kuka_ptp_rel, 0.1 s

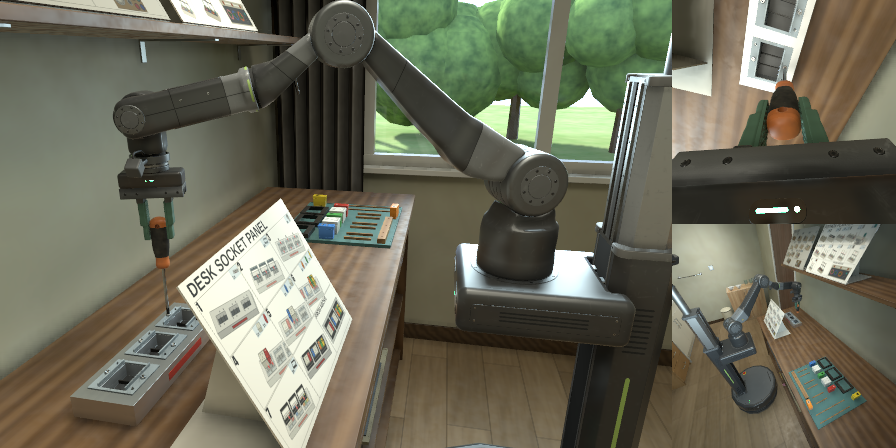R joints -19 61 42 0 78 89, 735 168 222, -1 0 -100, 94 34 0, 31. Torso joints 520. Base. Camera 216 979 541, 20 -93 -32, -98 -21 0

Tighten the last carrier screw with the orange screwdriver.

PTP_REL {A1 -0.05, A2 -0.11, A3 0.21, A4 0.08, A5 -0.06, A6 13.07}
GRIP(21.4)
